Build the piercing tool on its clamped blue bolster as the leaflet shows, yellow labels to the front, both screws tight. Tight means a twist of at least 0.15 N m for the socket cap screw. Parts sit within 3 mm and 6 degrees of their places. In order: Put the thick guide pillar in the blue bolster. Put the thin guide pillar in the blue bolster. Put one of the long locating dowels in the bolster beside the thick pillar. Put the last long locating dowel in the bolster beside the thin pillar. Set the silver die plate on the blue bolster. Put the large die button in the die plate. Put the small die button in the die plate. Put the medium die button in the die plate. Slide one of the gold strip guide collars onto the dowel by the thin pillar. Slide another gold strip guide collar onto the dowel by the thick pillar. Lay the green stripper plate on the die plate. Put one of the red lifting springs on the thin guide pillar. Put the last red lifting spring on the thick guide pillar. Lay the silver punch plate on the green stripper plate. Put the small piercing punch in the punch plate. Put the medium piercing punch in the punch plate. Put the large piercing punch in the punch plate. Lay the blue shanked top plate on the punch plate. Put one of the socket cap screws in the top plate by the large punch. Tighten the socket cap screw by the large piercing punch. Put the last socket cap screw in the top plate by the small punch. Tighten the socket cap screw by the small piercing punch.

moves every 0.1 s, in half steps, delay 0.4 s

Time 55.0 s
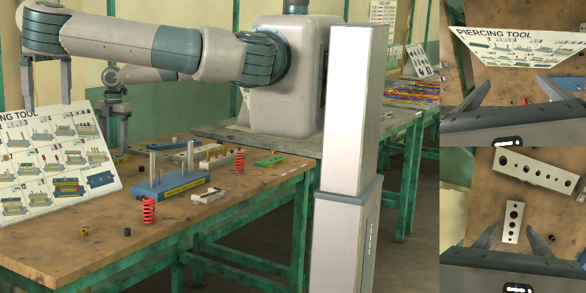C514 R407638753500600500589500454076e492558747 L386577632500600500545500589128e413520551

R504530500
hold
hold
hold
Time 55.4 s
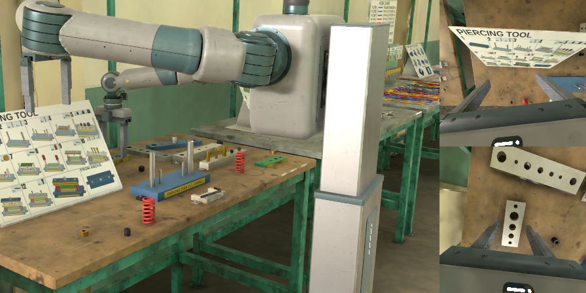C514 R407644753500600500589500454076e491560745 L386577632500600500545500589128e412520551

hold
R502498499500500500460
R504498498500500500460
R504498498500500500460
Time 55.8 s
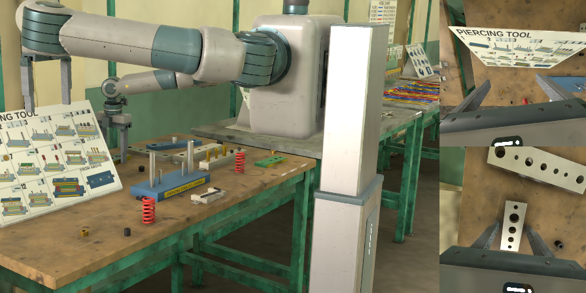C514 R407648753500600500589500454076e491562744 L386577632500600500545500589128e413520551

R504496498500500500460
R504494498500500500490
R504482498500500500490
R504464498500500500490
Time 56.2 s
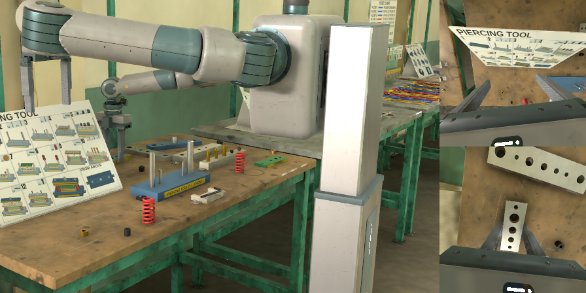C514 R407648753500600500589500454052e491563743 L386577632500600500545500589128e413520551

R505430497
R509398491
R531380468501502502500
R553384441
R576398416500504500500
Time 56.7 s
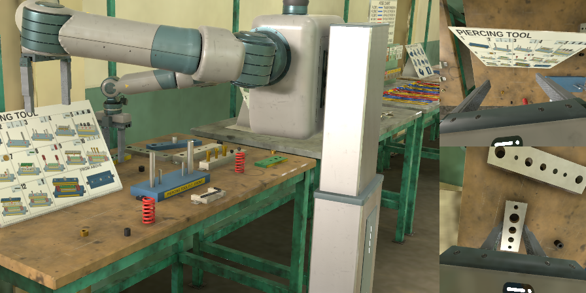C514 R407646753501600500589499454052e491562744 L386577632500600500545500589128e413520551

R592414398497506499500
R599426388497508499500
R603434381497508499500
R606440379499506498500
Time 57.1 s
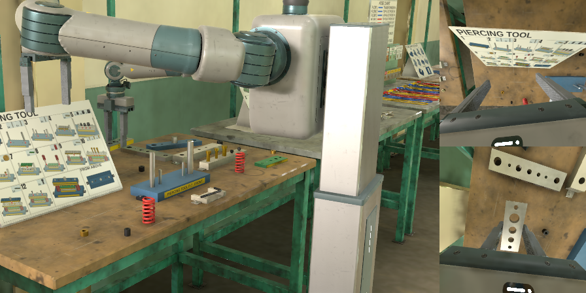C514 R412630748500600501588501453052e496555752 L386577632500600500545500589128e413519551

R606442379499506498500
R606442379499506498500
R606442378499508498500
R606444378500508500500
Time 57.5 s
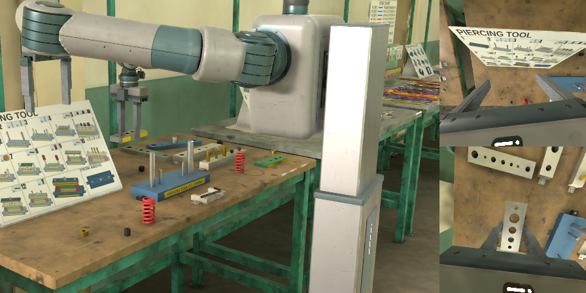C514 R426619730499600500586501449052e505551761 L386577632500600500545500589128e413520551

R606450378500508500500
R606470378497506499500
R603496381499506498500
R586540401499506498500
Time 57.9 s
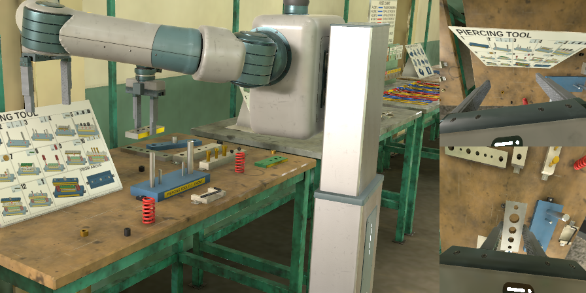C514 R443610711500600501584501446052e509549764 L386577632500600500545500589128e413520551

R566578423
R541592454
R525586474
R512562489
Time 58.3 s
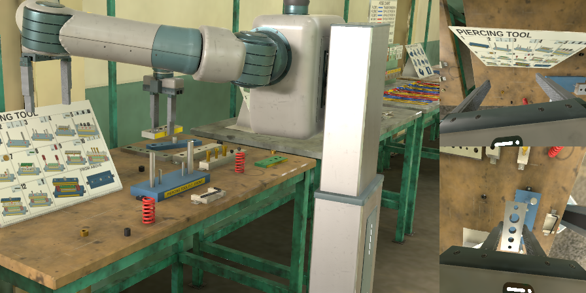C514 R458607693499600501582501443052e507549762 L386577632500600500545500589128e412520552

R506538495
R504516498
hold
hold
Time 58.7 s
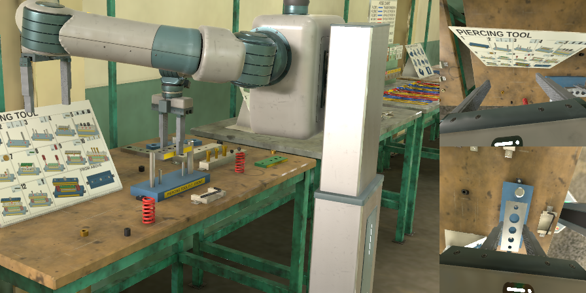C514 R465621685500600501581500442052e505559759 L386577632500600500545500589128e412520552

hold
hold
hold
hold
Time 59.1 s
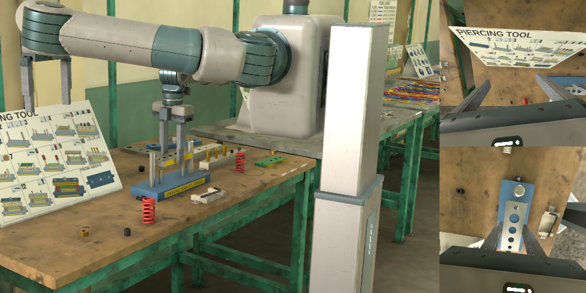C514 R465625685500600500581500442052e506562758 L386577632500600500545500589128e412520552

R501494502
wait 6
R502502499
R502512499498502501500
R502520499
R503522501
R504530500
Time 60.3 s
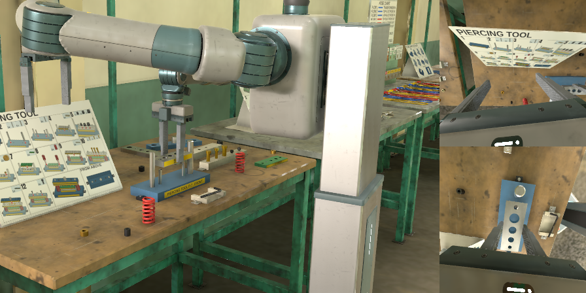C514 R465626685500600500581500442052e506562759 L386577632500600500545500589128e412520552

R504542500
R502548499
R502548499
R502536499
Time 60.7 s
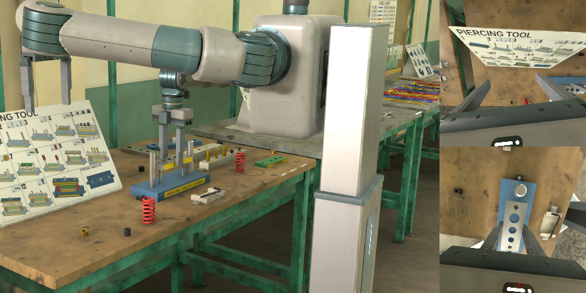C514 R465629685500600500581500441052e507565759 L386577632500600500545500589128e412520552

R504524498
R503510501
hold
hold
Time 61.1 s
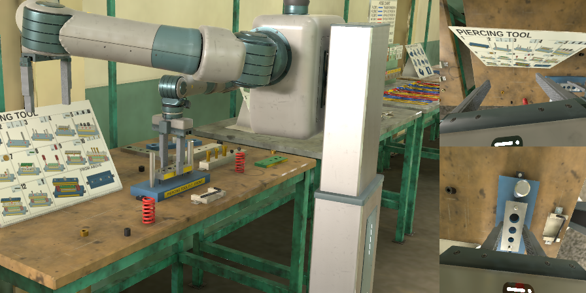C514 R465637685500600500581500441052e508569758 L386577632500600500545500589128e412520552

R502494499
hold
hold
R502500499500500500516
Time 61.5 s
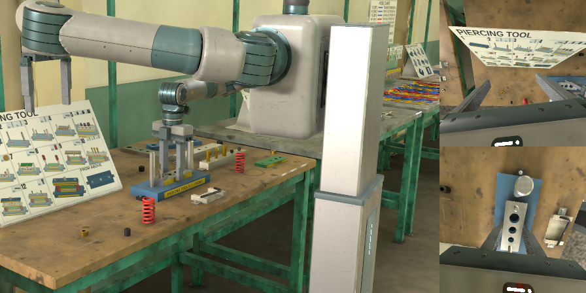C514 R465641685500600500581500441052e509571757 L386577632500600500545500589128e412520552

hold
hold
hold
R503492501
R503476501
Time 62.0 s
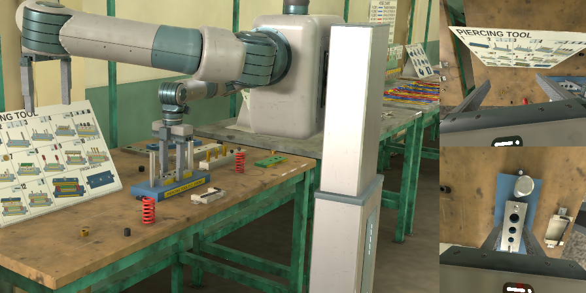C514 R465641685500600500581500441054e509571757 L386577632500600500545500589128e412520552

R503446501
R503410501
R504378507e484424517
R507356519500498500500
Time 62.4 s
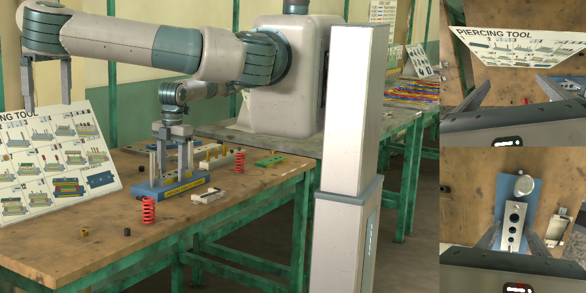C514 R465641685500600500581500441068e509571757 L386577632500600500545500589128e412520552

R516356544
R523370576500496500500
R534400609500496500500
R540436634500496500500
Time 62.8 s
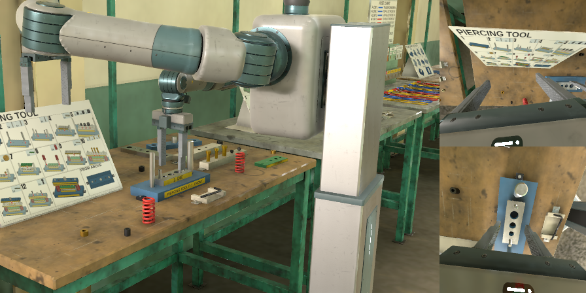C514 R465629685500600500581500441068e507565759 L386577632500600500545500589128e412520552

R543474649500494500500
R544502655
R545524657502494499500
R545534657502494499500e638498545
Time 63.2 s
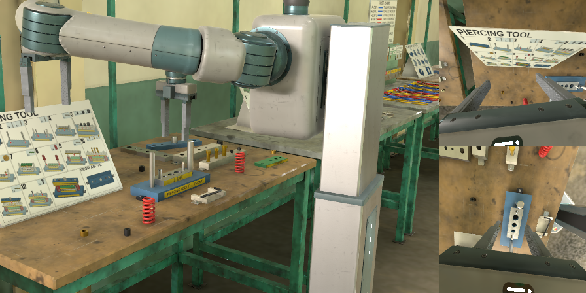C514 R467608695499600500582500443068e513551767 L386577632500600500545500589128e412520552

R543540656502494499500
R543542656
R544544655500496500500
R544544655502494499500
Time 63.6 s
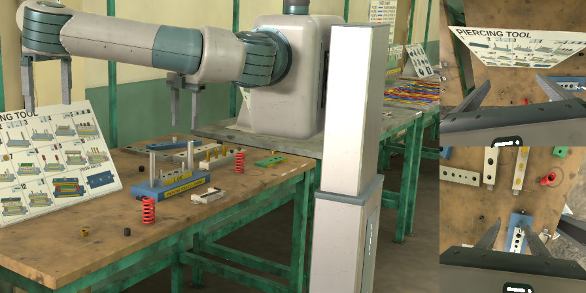C514 R474606719499600499583500445068e535548778 L386577632500600500545500589128e412520552

R544544655503494501500
R543544653503494501500
R543544653503494501500
R542542654
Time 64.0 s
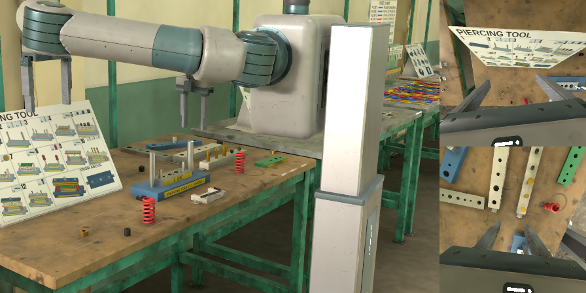C514 R481613744500600499585500447068e556548783 L386577632500600500545500589128e412520552

R543542656503494501500e545498499
R543542656e531496500
R542542654501494502500
R543542653
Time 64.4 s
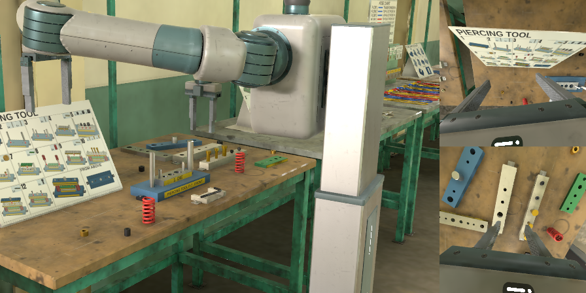C514 R487621769500600499587500450068e571548784 L386577632500600500545500589128e412520552

R542542651502494499500
R542542650503494501500
R536538635
R530530610503496501500
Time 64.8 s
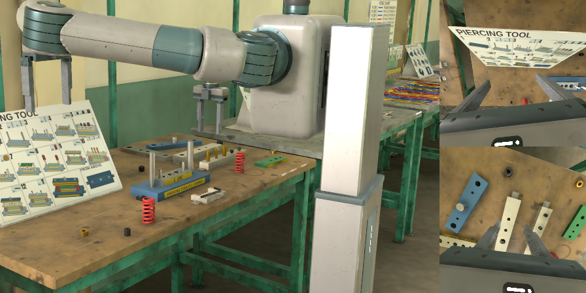C514 R494628794500600499588500453068e578548784 L386577632500600500545500589128e412520552

R521522579
R514512549
R507506526
hold
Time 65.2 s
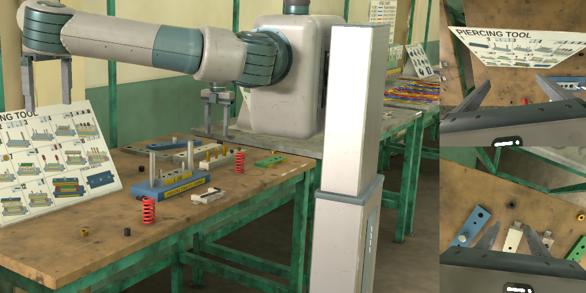C514 R500635818500600499590500455068e577550784 L386577632500600500545500589128e412520552

hold
hold
hold
hold
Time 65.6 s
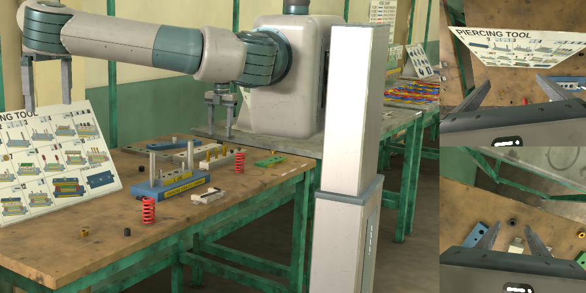C514 R503638829500600499590500456068e574551784 L386577632500600500545500589128e412520552

hold
hold
R497496495
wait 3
R501496497
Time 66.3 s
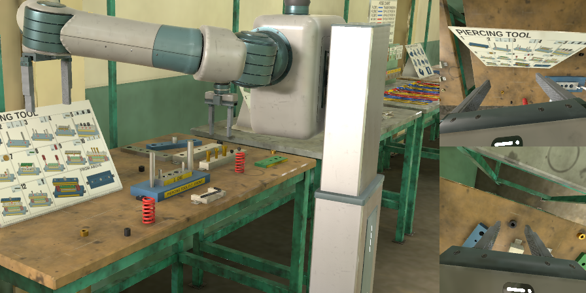C514 R504639829500600500590500456068e574552784 L386577632500600500545500589128e412520552

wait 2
R503508496500500500481
R503518496
R502530495
R502532495
R502528495
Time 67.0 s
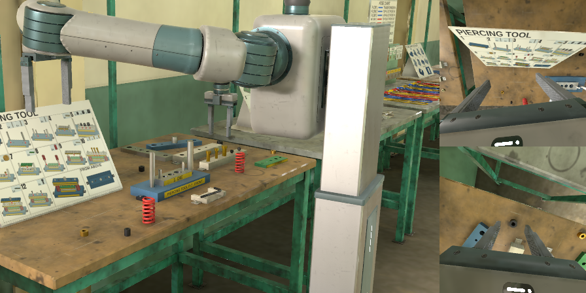C514 R503638829500600500590500456068e573552784 L386577632500600500545500589128e412520552

R503520496
hold
hold
hold
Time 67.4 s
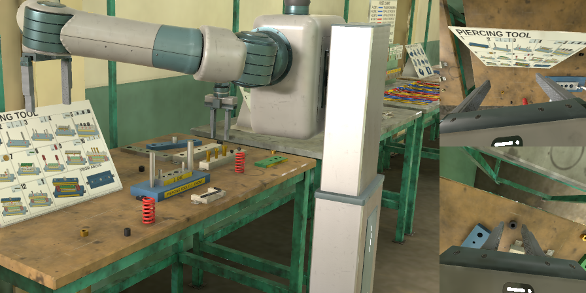C514 R503642829500600500590500456049e573553784 L386577632500600500545500589128e412520552

hold
R499498498502500499460
R499496498502500499460
R501496497500500500469
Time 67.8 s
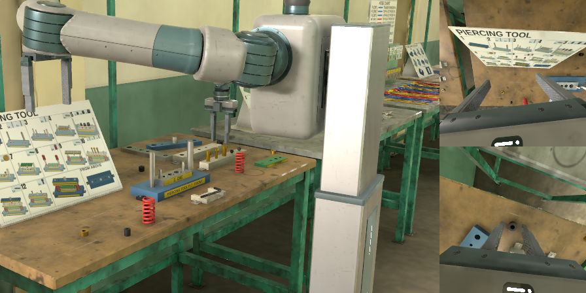C514 R504645829500600500590500456049e572554783 L386577632500600500545500589128e412520552

R501496497
R501488497
R501476497
R500450496
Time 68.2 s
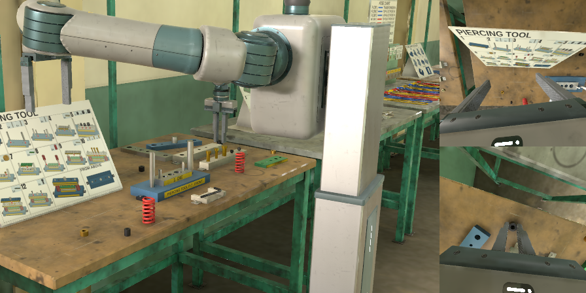C514 R503645829500600500590500456023e572554783 L386577632500600500545500589128e412520552

R501420493
R495402473500498500500
R489400440500496500500
R478412406500494500500e524464503
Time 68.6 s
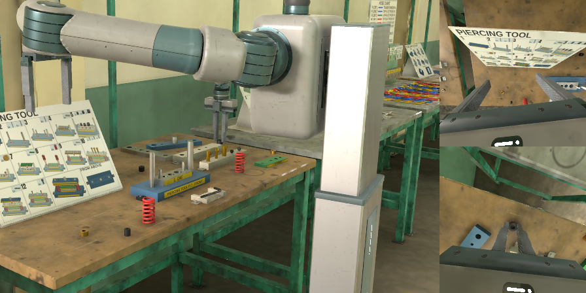C514 R503644829500600500590500456023e573554783 L386577632500600500545500589128e412520552

R472426377500492500500
R468442359499492498500
R466454348499492498500
R464462343497492499500
